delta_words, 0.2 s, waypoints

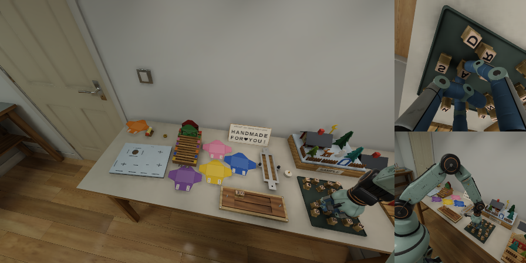R 570 697 220, 0 100 0, 25 0 97, 26, tips 0 29 102, 15 8 148, -15 8 148. Base. Head 11 44. Camera 737, 0 70 71, 100 0 0

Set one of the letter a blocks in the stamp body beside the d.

R right 0 close 15t500500500i493500498m507500497 B500500500
